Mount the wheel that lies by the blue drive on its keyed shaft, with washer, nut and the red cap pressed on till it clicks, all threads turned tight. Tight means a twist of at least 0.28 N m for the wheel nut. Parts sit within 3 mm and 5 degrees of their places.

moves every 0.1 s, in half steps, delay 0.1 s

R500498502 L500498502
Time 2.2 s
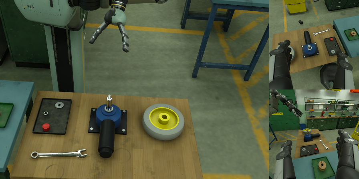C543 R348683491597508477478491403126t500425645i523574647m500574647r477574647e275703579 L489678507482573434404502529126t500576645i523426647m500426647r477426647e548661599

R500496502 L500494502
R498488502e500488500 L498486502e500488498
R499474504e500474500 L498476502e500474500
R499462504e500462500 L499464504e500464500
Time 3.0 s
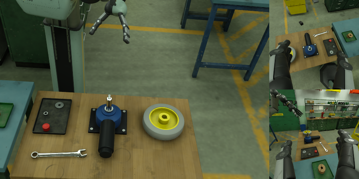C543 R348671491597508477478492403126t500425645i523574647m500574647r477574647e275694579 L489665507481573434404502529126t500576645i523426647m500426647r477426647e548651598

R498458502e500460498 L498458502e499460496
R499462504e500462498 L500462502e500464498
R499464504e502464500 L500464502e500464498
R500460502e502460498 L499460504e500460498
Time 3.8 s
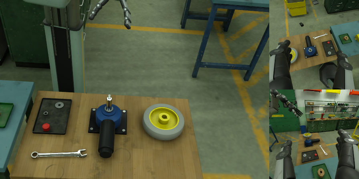C543 R348654490597508477478492403126t500425645i523574647m500574647r477574647e275676579 L489648506481573434404502529126t500576645i523426647m500426647r477426647e548634597

R498462502e502460500 L498460502e500460498
R500458502e500458498 L500458502e500458498
R501460504e500460498 L501460504e500462498
R499462504e502462498 L499462504e500462498
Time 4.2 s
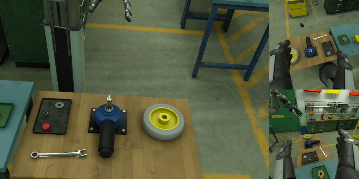C543 R348646491597508477478492403126t500425645i523574647m500574647r477574647e275668579 L489640506482573434404502529126t500576645i523426647m500426647r477426647e548625598

R498464502e502460500 L498462502e500460500
R500470502e500460502 L500468502e499460506
R501482504e500476502 L501482504e499474506
R499492504
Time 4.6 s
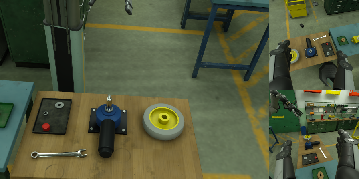C543 R348639491597508477478492403126t500425645i523574647m500574647r477574647e275659579 L489633506482573435404502529126t500576645i523426647m500426647r477426647e548617599

hold
hold
hold
hold
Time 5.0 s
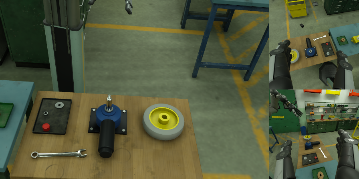C543 R348639491597508477478492403126t500425645i523574647m500574647r477574647e275658580 L489633507482573434404502529126t500576645i523426647m500426647r477426647e548616599

hold
L498500500
L497506496503498504500
R500498502 L497514490505496507500e503506481
L493522483505494509500e504510475
L491528477508494511500e503508469
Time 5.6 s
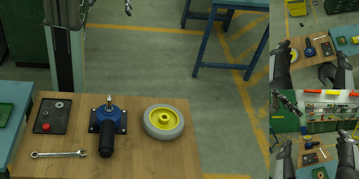C543 R348639491597508477478492403126t500425645i523574647m500574647r477574647e275658580 L489635505481574436404499528126t500576645i523426647m500426647r477426647e548616598

L490538475510492513500e500512462
L486546474512490512500e504514457
L483554470514486512500e501508449
L483562468516486512500e501508449
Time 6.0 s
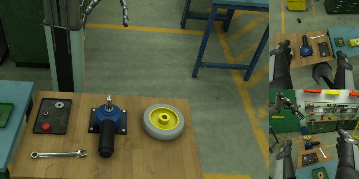C543 R348639491597508477478492403126t500425645i523574647m500574647r477574647e275658579 L486643499477577440403488521126t500576645i523426647m500426647r477426647e548619590

L481572468518484511500e500512445
L480576473518482510500e498512444
L482582476519482507500e496508444
L483584480519482505500e493506442
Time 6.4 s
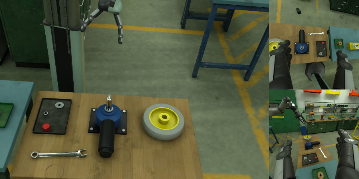C543 R348639490597508477478492403126t500425645i523574647m500574647r477574647e275659579 L482659492477583449403478507126t500576645i523426647m500426647r477426647e547621579

L488588486518480501500e489506443
L493588491518480497500
L495586495515482494500
L502582498513482492500e484502448
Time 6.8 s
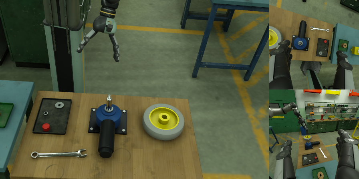C543 R348639491597508477478492403126t500425645i523574647m500574647r477574647e275659580 L480679488483589459403476489126t500576645i523426647m500426647r477426647e545622567

Re500494498 L507578503513482490500e485494452
L513570506510482488500e481494456
L519564507508482487500e482494460
Re499496496 L520554509508486487500e485492466
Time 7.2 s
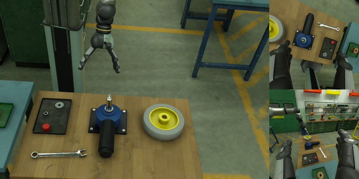C543 R348639491597508477478492403126t500425645i523574647m500574647r477574647e275658580 L481697488494594466405485474126t500576645i523426647m500426647r477426647e542622558

L520544509506490489500e486492474
L518534510504492489500e489492477
L513524508503494491500
L511514506501496494500
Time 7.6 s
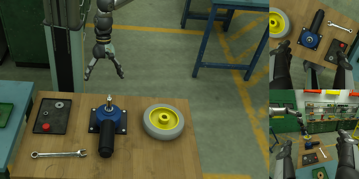C543 R348639490597508477478492403126t500425645i523574647m500574647r477574647e274658580 L486708489505595470406494466126t500576645i523426647m500426647r477426647e539621552

L505506505
hold
hold
L500498502
hold
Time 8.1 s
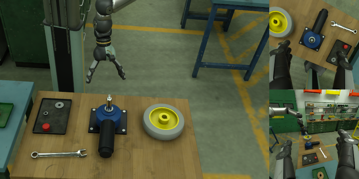C543 R348638491597508477478492403126t500425645i523574647m500574647r477574647e274658580 L487710490508595471407497464126t500576645i523426647m500426647r477426647e539621551

L510504502500498500500t500497500i500503500m500503500r500503500
L538514498t500494500i500506500m500506500r500506500
L566526494502498500500t500491500i500509500m500509500r500509500
L586534493504498499500t500489500i500510500m500510500r500510500
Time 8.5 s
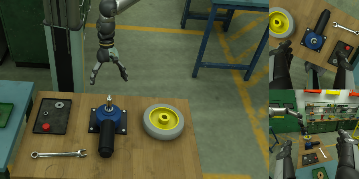C543 R348639490597508477478492403126t500425645i523574647m500574647r477574647e274658580 L492712489509595472407497463123t500572645i523431647m500431647r477431647e540622554

L594540492502496498500t500490500i500511500m500511500r500511500
L596542492499496492500t500492500i500511500m500511500r500511500
L594542492499496490500t500494500i500511500m500511500r500511500
L592542490499496492500t500494500i500511500m500511500r500511500
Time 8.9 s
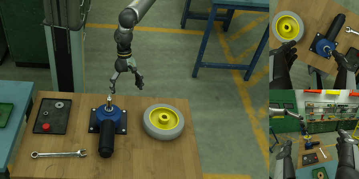C543 R349638491597508477478492403126t500425645i523574647m500574647r477574647e274658580 L513721486513595473408502461099t500561646i523444647m500444647r477444647e543625562

L592544490499496494500t500494500i500511500m500511500r500511500
L592546492499496494500t500493500i500511500m500511500r500511500
L590546493504496499500t500492499i500504500m500504500r500504500
L588546491513496508500t500491499i500504500m500504500r500504500
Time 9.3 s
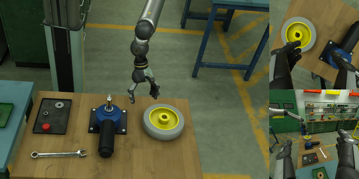C543 R348638491597508477478492403126t500425645i523574647m500574647r477574647e274658580 L534732483518595474410506458080t500555646i523456647m500456647r477456647e544627564

L577542490520498513500t500490500
L564536493523498517500t500497500i500503500m500503500r500503500
L553530492523498517500t500501500i500501500m500501500r500501500
L547528493520498513500t500499500
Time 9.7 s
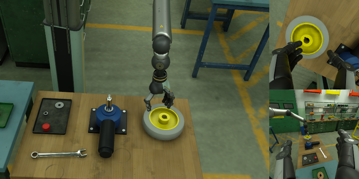C543 R349639490597508477478492403126t500425645i523574647m500574647r477574647e275658580 L550742481507599490410502457070t500547645i523459647m500459647r477459647e540628553

L540530494514498510500t500496500
L528528498507498507500
L518524499t500492499i500505499m500505499r500505499
L510518500t500500499i500500499m500500499r500500499
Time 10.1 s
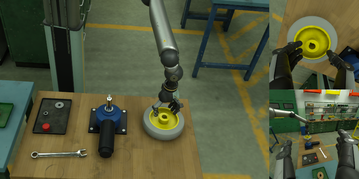C543 R348639490597508477478492403126t500425645i523574647m500574647r477574647e274658580 L557749480500600500410500456068t500545645i523459647m500459647r477459647e530634539

L504510501t500499500m500499500r500499500
L500504502i500498500m500498500r500498500
hold
hold
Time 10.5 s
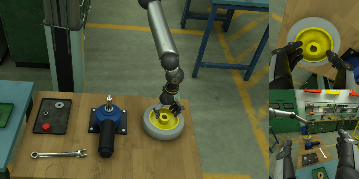C543 R348638491597508477478492403126t500425645i523574647m500574647r477574647e274658580 L558752480500600500410500456066t500543645i523459646m500459646r477459646e528637537

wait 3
L497496505
L497494507
L497494505
hold
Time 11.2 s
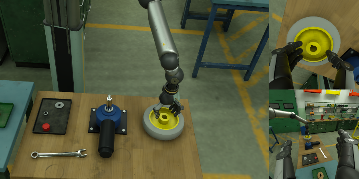C543 R348638490597508477478492403126t500425645i523574647m500574647r477574647e274658580 L558752480500600500410500456065t500543645i523459646m500459646r477459646e529636538

hold
L499500504502500500500
L499516508
L500532510
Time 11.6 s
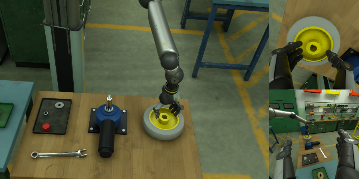C543 R348638491597508477478492403126t500425645i523574647m500574647r477574647e274658580 L558752480500600500410500456065t500543645i523459646m500459646r477459646e529637537

L499538508
L501532504
L498522500
L498514502
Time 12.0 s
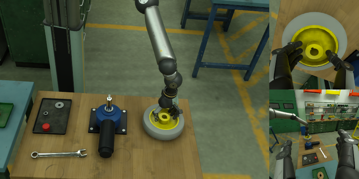C543 R349638490597508477478492403126t500425645i523574647m500574647r477574647e274658580 L558760481500600501410500456065t500543645i523459646m500459646r477459646e526642535

L498506502
hold
hold
hold
Lt500497500i500504501m500504501r500504501
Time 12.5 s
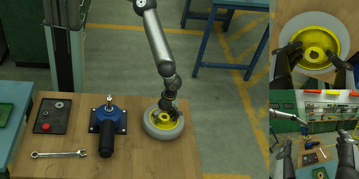C543 R348638491597508477478492403126t500425645i523574647m500574647r477574647e274658580 L558762481500600501410500456065t500543645i523459646m500459646r477459646e524644534

Lt500495500i500505501m500505501r500505501
L498496502500502500500i500505500m500505500r500505500
Lt500495500i500505500m500505500r500505500
Lt500495500i500505500m500505500r500505500
Lt500495500i500505500m500505500r500505500
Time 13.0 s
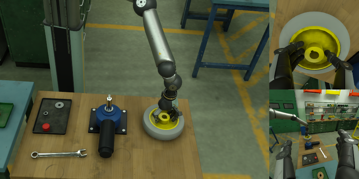C543 R348638490597508477478492403126t500425645i523574647m500574647r477574647e274658580 L558762481500600501410500457056t500539645i523464647m500464647r477464647e524644534

Lt500495500i500505500m500505500r500505500
Lt500495500i500505500m500505500r500505500
Lt500500499i500505500m500501500r500505500
Li500505500r500506500
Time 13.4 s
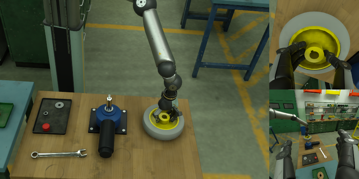C543 R348638490597508477478492403126t500425645i523574647m500574647r477574647e274658580 L558762481500600501410500457049t500535645i523470647m500468647r477470647e524644534

L499498504i500505500r500506500
Li500505500r500506500
Li500505500r500501500
Lt500500501i500505500
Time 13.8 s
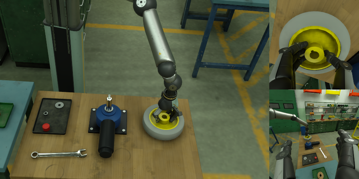C543 R349638490597508477478492403126t500425645i523574647m500574647r477574647e274658580 L558762481500600501410500457050t500536645i523476647m500468647r477475647e524644534

Li500505500
Lt500495500i500502499m500504499r500505499
Lt500483496i500507497m500509498r500510497
Lt500473491i500513495m500515496r500515495
L496488503t500471490i500515495m500516496r500516495
L496472503t500471490i500515495m500517496r500517495
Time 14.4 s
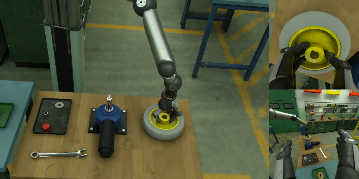C543 R349639490597508477478492403126t500425645i523574647m500574647r477574647e274658580 L558762482500600501410500457046t500534644i523479646m500469646r477477646e524644534

L497458505
L499448504
L497448505
L494444503
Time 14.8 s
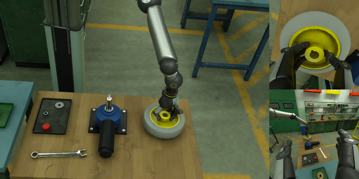C543 R349638490597508477478492403126t500425645i523574647m500574647r477574647e274658580 L559758481500600501410500457046t500533644i523479646m500469647r477477647e527640537

L496454503
L498470502
hold
hold
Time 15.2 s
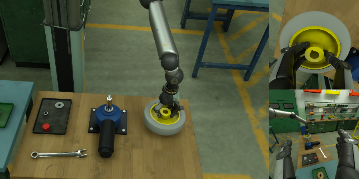C543 R349638490597508477478492403126t500425645i523574647m500574647r477574647e274658580 L558753481500600501410500457046t500533644i523480646m500470647r477477647e529636538

hold
hold
hold
L495478505
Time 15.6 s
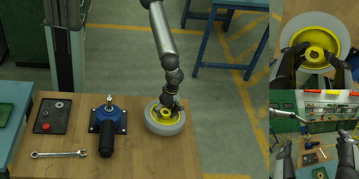C543 R349638490597508477478492403126t500425645i523574647m500574647r477574647e274658580 L558754481500600501410500457046t500533644i523480646m500470647r477477647e529637538

L495480505
hold
hold
hold
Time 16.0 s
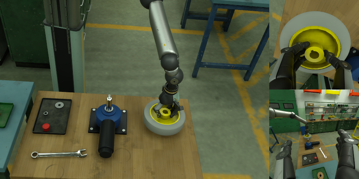C543 R349639490597508477478492403126t500425645i523574647m500574647r477574647e274658580 L558753481500600501410500457046t500533644i523480646m500470647r477477647e530636538

L489448506500484500500
Re503498495 L483412507498466500500e519460517
L479382505498456502500e527444532
L475370508498448502500
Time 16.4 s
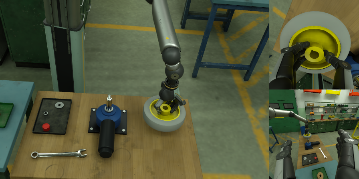C543 R349639490597508477478492403126t500425645i523574647m500574647r477574647e274658580 L557744481500600500418500443046t500533644i523479646m500469647r477477647e533632542

L472364504498444502500
L468368503500444502500
L460388502500446502500
L450414501500446502500
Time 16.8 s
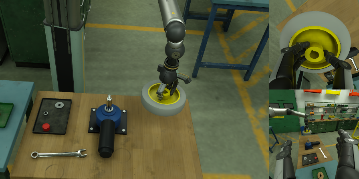C543 R349638490597508477478492403126t500425645i523574647m500574647r477574647e274658580 L552718482499600499448499414046t500533644i523479646m500469647r477477647e539623551

L437442501502444502500
L428468503502446500500
L422482504500446500500
L422484504500444502500
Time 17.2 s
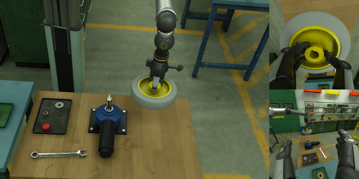C543 R349639490597508477478492403126t500425645i523574647m500574647r477574647e274658580 L539712482499600500487500401046t500533644i523479646m500469647r477477647e540622554

L422484504500444502500
L424482503500444502500
L422482504500444502500
L424480503500444500500
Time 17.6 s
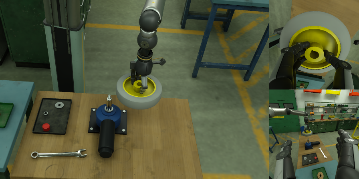C543 R349639490597508477478492403126t500425645i523574647m500574647r477574647e274658580 L522712482498600500530500405046t500533644i523479646m500469647r477477647e540623553

L424480503500444500500
L424482503500444502500e484490474
L424482503500444502500e481490468
Re505502491 L428480503500446500500e481494466
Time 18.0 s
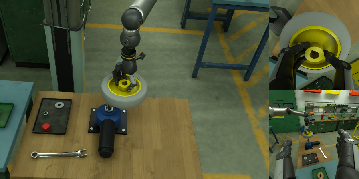C543 R349639490597508477478492403126t500425645i523574647m500574647r477574647e274658580 L506712482497600499566501425046t500533644i523480646m500469647r477477647e538622549

L430484506502448500500e481496466
L438488503500454502500e484494472
L462500504500472502500
L486512504
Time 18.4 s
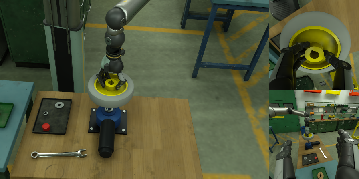C543 R349639490597508477478492403126t500425645i523574647m500574647r477574647e275658580 L492713483496600499588503453046t500533644i523479646m500469647r477477647e534621543

L501512506
L501502504498500500500
L498490502
hold
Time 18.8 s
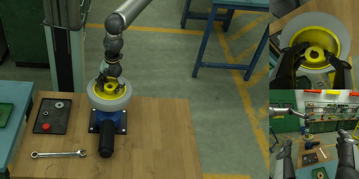C543 R349639490597508477478492403126t500425645i523574647m500574647r477574647e275658580 L492719483496600499589503455046t500533644i523480646m500469647r477477647e533623542

hold
hold
L499488504
L499496504498502500500
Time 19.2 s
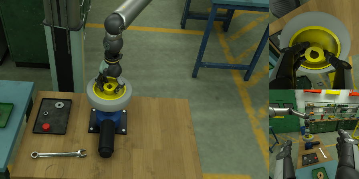C543 R348639490597508477478492403126t500425645i523574647m500574647r477574647e275658580 L492719483496600499589503455046t500533644i523480646m500469647r477477647e533623542

L499498506
L499496504
L498494502
L497494505
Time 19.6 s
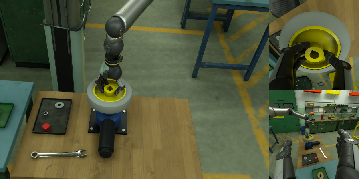C543 R349639490597508477478492403126t500425645i523574647m500574647r477574647e275658580 L492722483496600499589503454046t500533644i523480646m500469647r477477647e533624542

L499490504
hold
hold
hold
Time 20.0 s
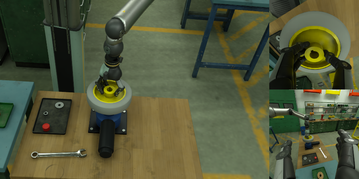C543 R349639490597508477478492403126t500425645i523574647m500574647r477574647e275658580 L492723483496600499589503454046t500533644i523480646m500469647r477477647e533624542

L497488505
L497494505
L497498505
L496494503
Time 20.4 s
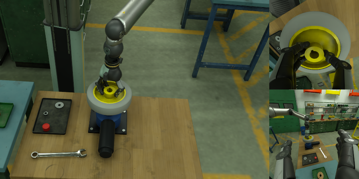C543 R349639490597508477478492403126t500425645i523574647m500574647r477574647e275658580 L492725483496600499589503454046t500533644i523480646m500469647r477477647e533624542

hold
hold
L497482505
hold
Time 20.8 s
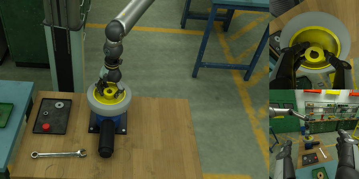C543 R349639490597508477478492403126t500425645i523574647m500574647r477574647e275658580 L492726483496600499589503454046t500533644i523480646m500469647r477477647e533625541

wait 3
L499482504
hold
hold
L498498502
